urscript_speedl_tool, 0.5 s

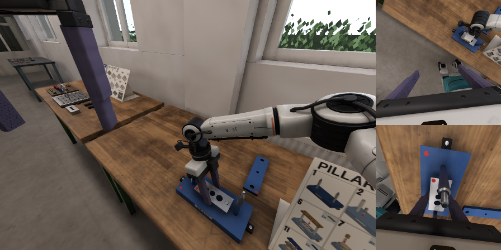R 89 476 274, 27 94 -21, 63 0 78, 56. L -183 100 165, 0 100 0, 100 0 2, 128. Base. Camera 529, 0 55 84, 100 0 0

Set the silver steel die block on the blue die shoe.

speedl(in_tool([0.004, -0.001, 0.017, 0.00, 0.00, 0.00]), a=5) # right
rq_move(114) # right
speedl(in_tool([0.000, 0.000, 0.000, 0.00, 0.00, 0.00]), a=5) # left
rq_move(0) # left
set_base([0.000, 0.000, 0.000])
